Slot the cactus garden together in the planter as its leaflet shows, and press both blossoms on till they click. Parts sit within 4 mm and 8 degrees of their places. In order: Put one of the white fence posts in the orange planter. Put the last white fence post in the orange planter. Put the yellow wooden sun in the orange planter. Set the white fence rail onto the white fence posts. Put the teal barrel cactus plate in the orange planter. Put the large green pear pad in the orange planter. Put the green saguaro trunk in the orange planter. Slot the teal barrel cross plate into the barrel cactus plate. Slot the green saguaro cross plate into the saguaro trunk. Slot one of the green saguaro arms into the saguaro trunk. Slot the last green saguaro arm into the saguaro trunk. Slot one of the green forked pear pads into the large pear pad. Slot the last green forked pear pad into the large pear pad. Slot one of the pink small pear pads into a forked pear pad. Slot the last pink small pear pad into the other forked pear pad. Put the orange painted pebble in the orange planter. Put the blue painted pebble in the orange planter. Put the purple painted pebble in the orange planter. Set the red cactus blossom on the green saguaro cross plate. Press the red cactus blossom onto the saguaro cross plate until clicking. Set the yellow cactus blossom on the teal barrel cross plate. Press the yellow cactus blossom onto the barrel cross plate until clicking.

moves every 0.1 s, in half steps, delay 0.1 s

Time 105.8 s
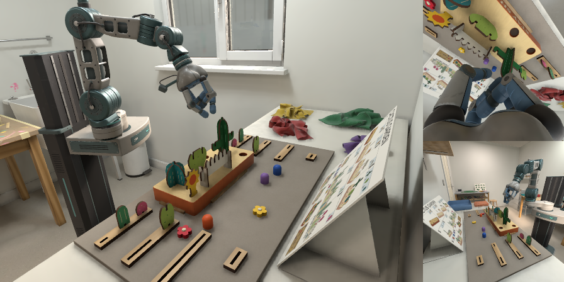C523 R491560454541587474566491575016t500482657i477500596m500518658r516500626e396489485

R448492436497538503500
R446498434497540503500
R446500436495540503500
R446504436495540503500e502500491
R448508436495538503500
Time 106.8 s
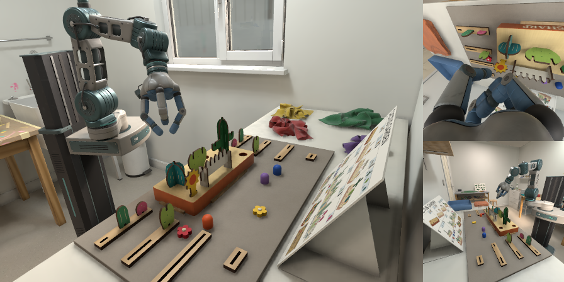C523 R462562419509586449599498514016t500482657i477500596m500518658r516500626e396489483

R449526440497540503500
R451530439497540503500
R454534441495538503500
R454540441495538503500
R456546444496538501500
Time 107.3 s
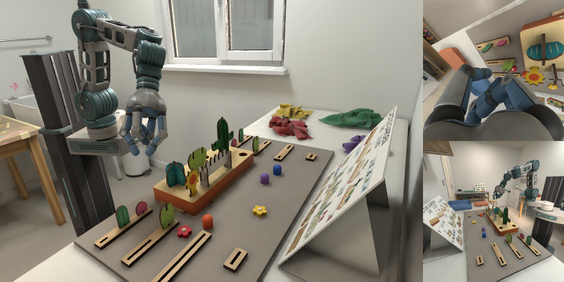C523 R448570402488584447598500478016t500482657i477500596m500518658r516500626e405491477

R459552448496538501500
R463562453494538501500
R468572460497536503500
R477582470497528503500
R486588483498518500500e534540459
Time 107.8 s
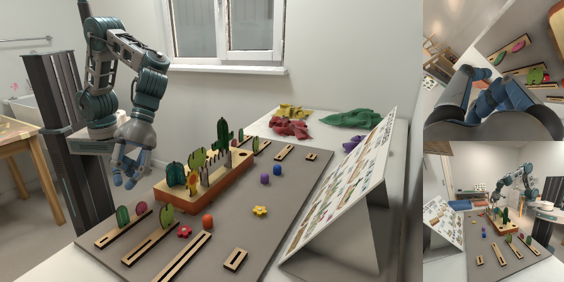C523 R437587390469582452584501446016t500482657i477500596m500518658r516500626e417498466

R494574493
R498552498
R500526500
hold
R498500500500500500500
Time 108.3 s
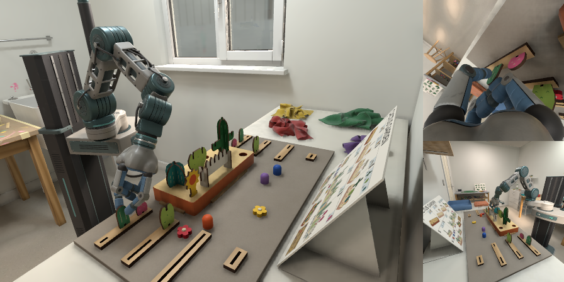C523 R436601388467582453581500442016t500482657i477500596m500518658r516500626e423505459

hold
Rt500508500m500494500
R502498502
hold
Rm500495500
Rt500502500m500495500
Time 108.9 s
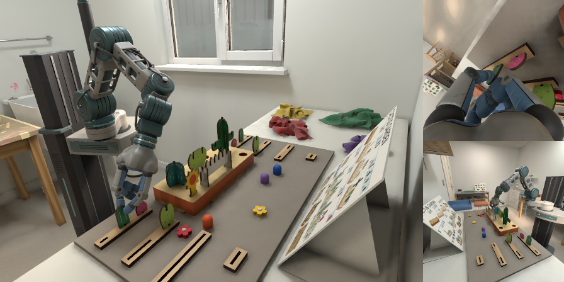C523 R436601388467582453581500442005t500489658i477500596m500513658r516500626e423505459

Rm500494499
Rt500504499m500493498
Rt500505498m500492496
Rt500506497m500491495
R498502500t500507496
hold
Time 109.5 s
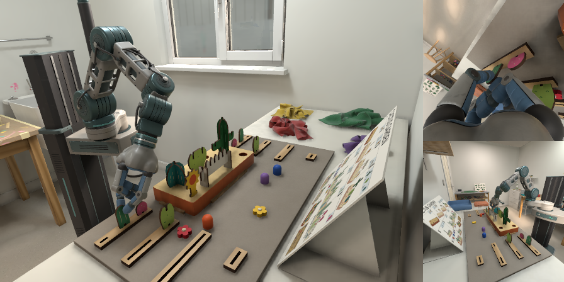C523 R436601388467582453581500442001t500490658i477500596m500510658r516500626e423505459

hold
hold
R500484498
R500464500500498500500
R508438508500492500500
R517422519500482500500
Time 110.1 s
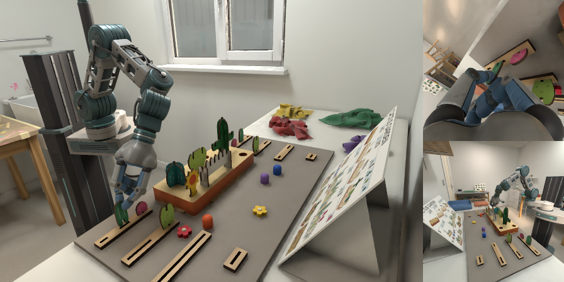C523 R436596388467582453582500443001t500490658i477500596m500511658r516500626e422503460

R523424530498472502500
R529438536498466502500
R534450541500464502500
R539456544500462502500
R540462548500462502500
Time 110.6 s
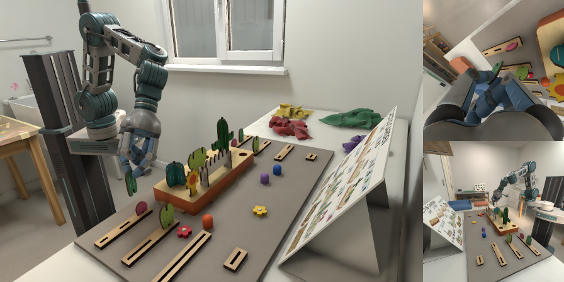C523 R444579397481581445595501468001t500490658i477500596m500511658r516500626e412495472

R542466550500462502500
R543470552500464500500
R543474552500464500500
R545476553500462502500
R545478553500462502500
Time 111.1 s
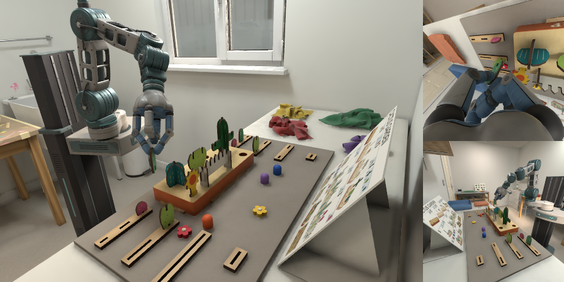C523 R456570411500581441600502502001t500490658i477500596m500511658r516500626e403490480

R545482553500462502500
R545484553500462502500
R547486553500462502500
R547488555502462500500
R547490555502462500500
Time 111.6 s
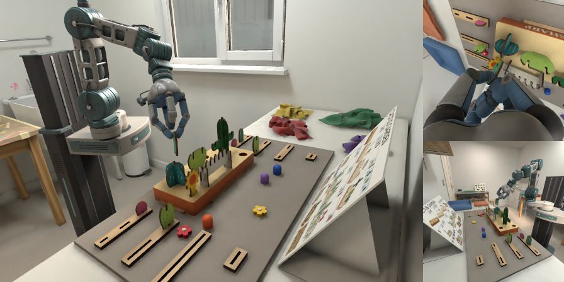C523 R469566425519581444593504537001t500491658i477500596m500511658r516500626e396489484

R547492553500462500500
R547496553500462502500
R547498555500462502500
R548500557500462500500
R548504557500464500500
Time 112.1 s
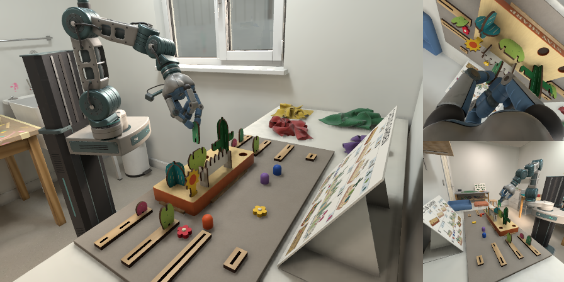C523 R482564440536581454575504567001t500491658i477500596m500511658r516500626e393489486

R550512556500468500500
R547520553500474500500
R531528536
R514528517502494500500
R505518505
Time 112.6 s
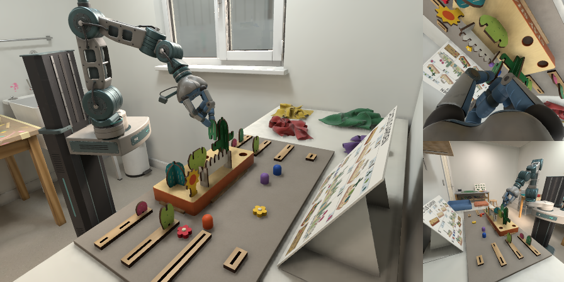C523 R493569452545581463558505581001t500491658i477500596m500511658r516500626e398489486

R500506498
hold
hold
R498500498502500500500
R498502498505498497500
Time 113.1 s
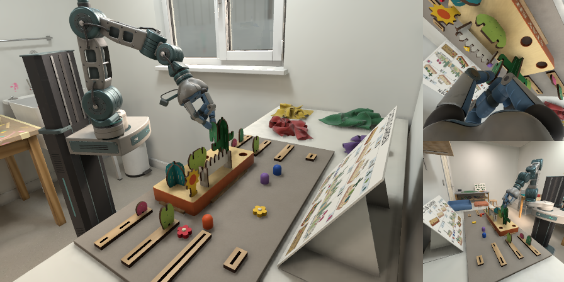C523 R493571453545582464558504582001t500491658i477500596m500511658r516500626e399489486

R497502497507498494500
R497502497507498496500
R500508498
R500514502
R500518502500498500500
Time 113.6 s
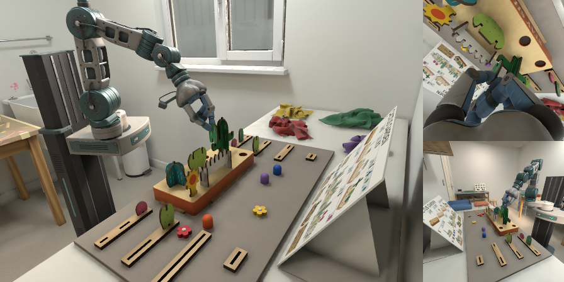C523 R492572452548582468557499582001t500491658i477500596m500511658r516500626e397489485

R500520502e505504493
R500522498e506504492
R498522498
R500520502
R500516502
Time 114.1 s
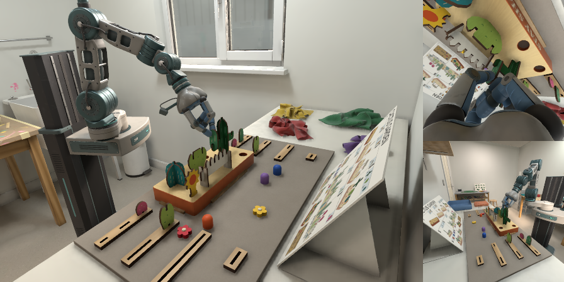C523 R492578452548582469556499583001t500491658i477500596m500511658r516500626e399490484

R500510500
hold
R500500498
hold
hold
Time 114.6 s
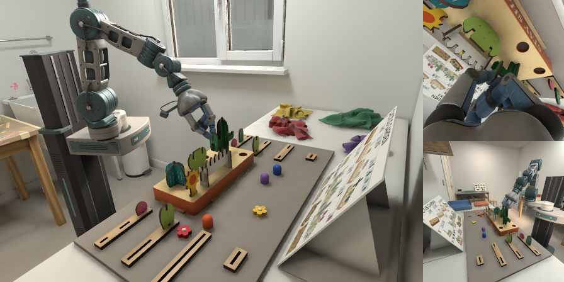C523 R492579452548582469556499583001t500491658i477500596m500511658r516500626e400490484

hold
Rt500492499m500506500
hold
Rt500492499
Rt500493500m500505500
Rt500498501m500502500
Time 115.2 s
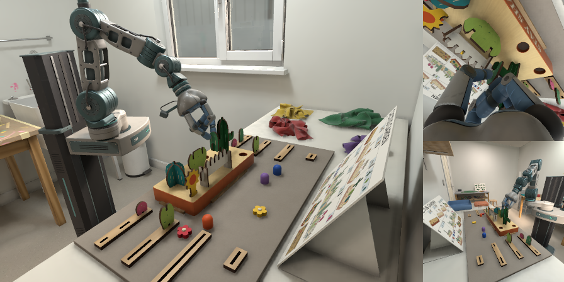C523 R492579452548582469556499583013t500483656i477500596m500516658r516500626e400490484

Rt500500501
R500500502m500500499
hold
Rt500501500
hold
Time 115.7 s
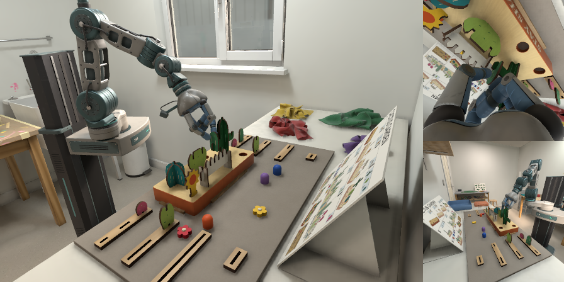C523 R492579452548582469556499583017t500482657i477500596m500517657r516500626e400490484

hold
hold
R500478500
R500454502
R504436509500496500500
R511434520500488500500
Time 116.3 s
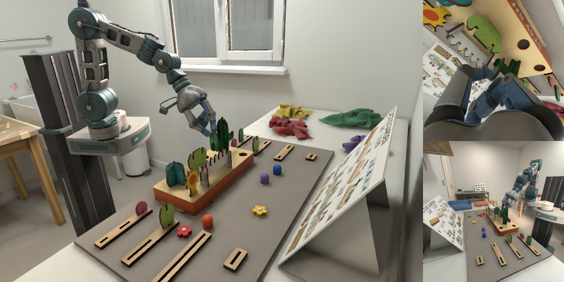C523 R492573453548582469556499583016t500482657i477500596m500517657r516500626e396489485

R520446534498476500500
R525460546498468502500
R529476553500462502500
R531484554500462502500
R529492555500462500500
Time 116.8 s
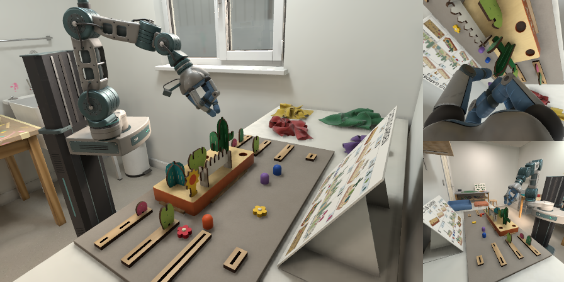C523 R498562462553582480536500593016t500482657i477500596m500517657r516500626e394489485

R529498557500460500500
R531504556500460502500
R531506556500462502500
R531512556500462502500
R529514555500462500500
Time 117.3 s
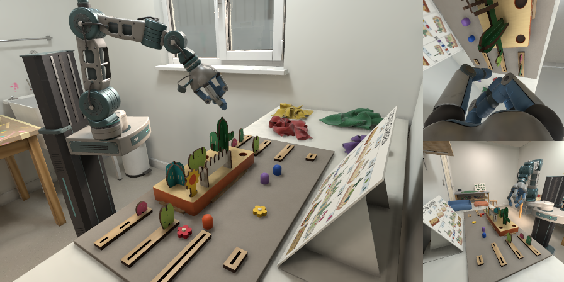C523 R506562478555583499501501600016t500482657i477500596m500517657r516500626e400490485

R530518553500462500500
R530522551500462500500
R528528549500462502500
R528532549500462502500
R525536548500462502500
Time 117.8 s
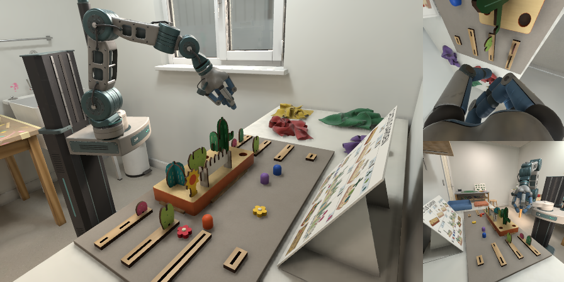C523 R514567492552584517467501594016t500482657i477500596m500517657r516500626e412492484

R524540544500462500500
R523546540500462500500
R522550534500462502500
R519554530500462502500
R514560526500462500500e558540487
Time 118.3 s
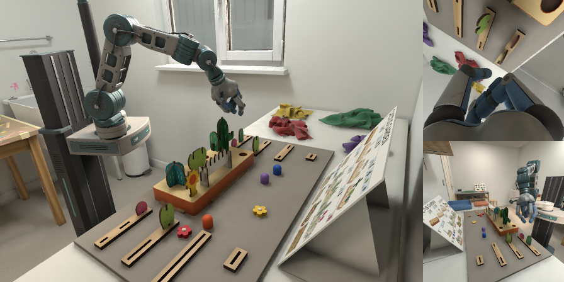C523 R520579504541585534436500577016t500482657i477500596m500517657r516500626e428497483

R511570520500468500500
R507578511500476500500
R504568507500488500500
R500550502
R500524498
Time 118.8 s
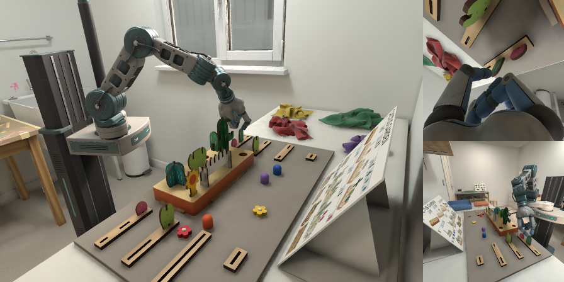C523 R523597509530585542419500558016t500482657i477500596m500517657r516500626e442507480

R500508498
R500500498500500500500
hold
R500500502t500508500m500494500
R500500502
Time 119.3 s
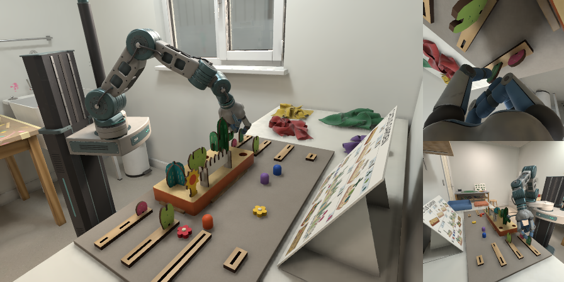C523 R522600509530585542419500558016t500482657i477500596m500517657r516500625e443508480

hold
Rm500496500
Rt500502500m500495500
Rt500503499m500494499
Rt500504499m500494499
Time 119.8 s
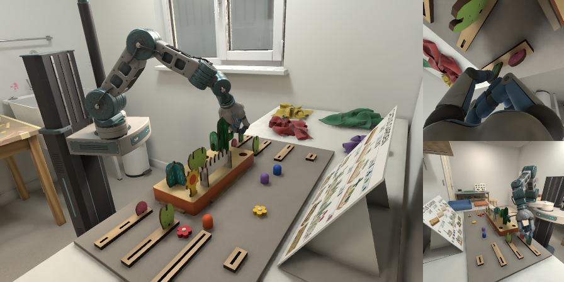C523 R523600509530585542419500558003t500489658i477500596m500512658r516500625e443508480

Rt500505498m500493498
Rt500506498m500492497
Rt500507497m500491495
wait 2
R500482500
R500464500500502500500
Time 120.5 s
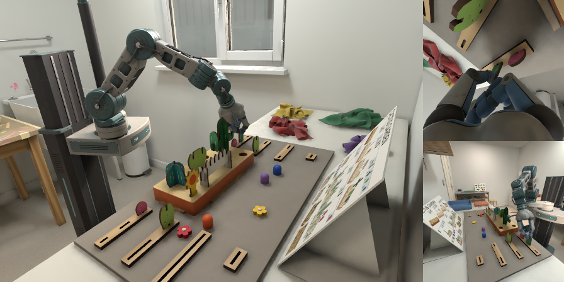C523 R522600509530585542419500558001t500490658i477500596m500511659r516500625e443508480

R500450498500514500500
R496446493500526500500
R493450489500534500500
R493456487500538500500
R493462487500538500500
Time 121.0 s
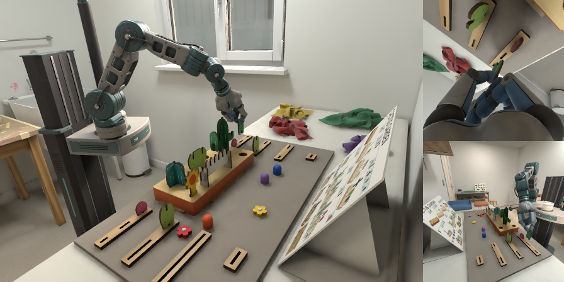C523 R522587507538585536432500573001t500490658i477500596m500511659r516500625e435501482

R493464485500538500500
R489468480500540500500
R491470477500540500500
R490470476500538500500
R488472476500538500500
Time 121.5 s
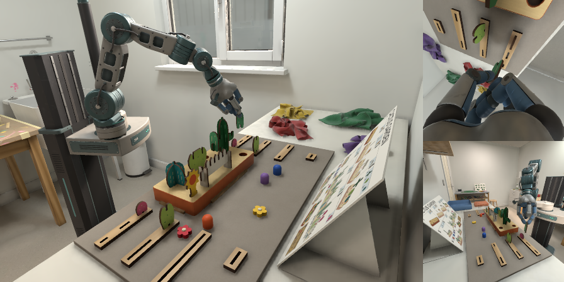C523 R519577501550585519465500594001t500490658i477500596m500511659r516500625e421494486

R488476474500538502500
R487476472500538500500
R489478472498540500500
R487480470498540500500
R487484468500538502500
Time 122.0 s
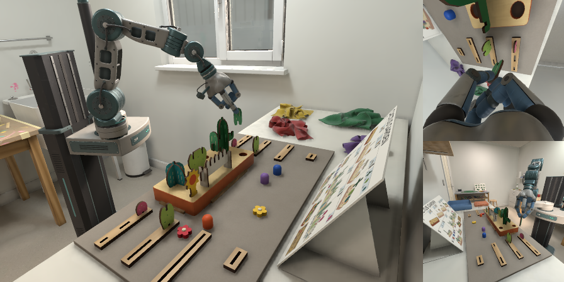C523 R516572494553585502497499600001t500490658i477500596m500511659r516500625e415492488

R486484466500538500500
R488486466500540500500
R487488468498540500500
R488490466498540500500
R486492464500538502500
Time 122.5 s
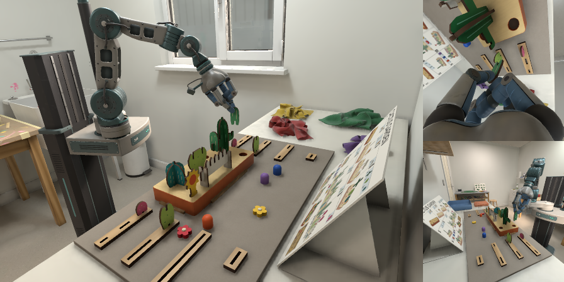C523 R513568484550585483533499594001t500490658i477500596m500511659r516500625e412490490

R485496460500536500500
R485500460500534500500
R489510468500522500500
R494520481498510500500
hold
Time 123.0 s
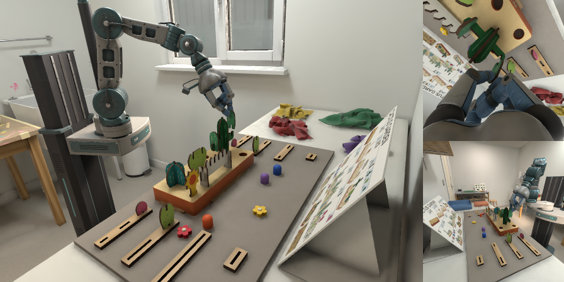C523 R509568475544585471557498582001t500490658i477500596m500511659r516500625e413490491

R500506500
hold
hold
R500502500502500502500
R500504500
R500508498
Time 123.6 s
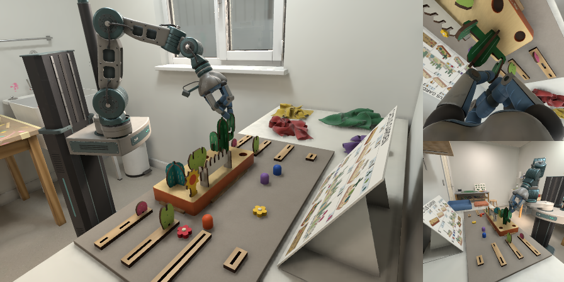C523 R509570474543585471557499582001t500490658i477500596m500511659r516500625e414491491

R498512498
R498518500
R500520500
R500522500
R500522500
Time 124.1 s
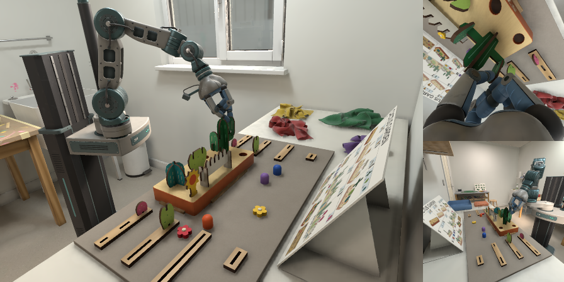C523 R509574474543586471557499582001t500490658i477500596m500511659r516500625e415491491

R500520500
R500516500
R500510500
hold
hold
